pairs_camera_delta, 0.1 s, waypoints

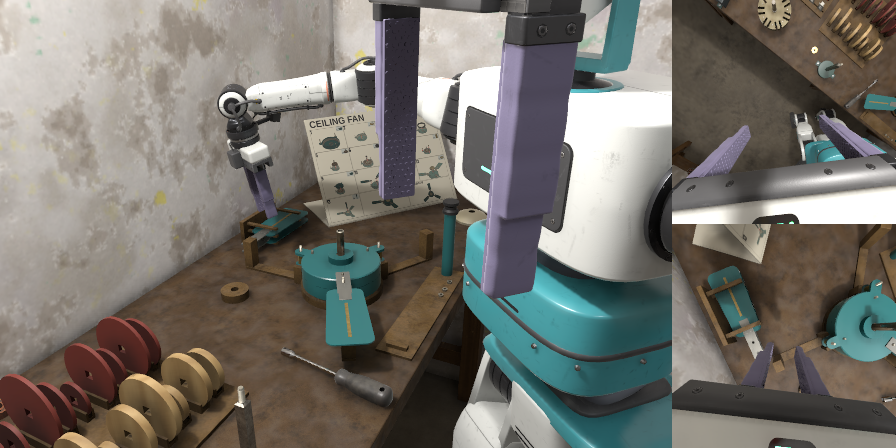R -161 -36 1271, 21 85 48, 51 33 -79, 40. L 64 -4 330, 3 91 41, -30 -39 87, 128. Base. Camera 626, -3 -91 -41

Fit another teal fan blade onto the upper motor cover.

R: position x=-37 y=+23 z=+68 rotation rx=-0.4 ry=-22.8 rz=-9.6 | L: position x=+1 y=+0 z=+0 rotation rx=+0.0 ry=+0.0 rz=-0.1 | base forward=+0 left=+0 turn_left=+0.0
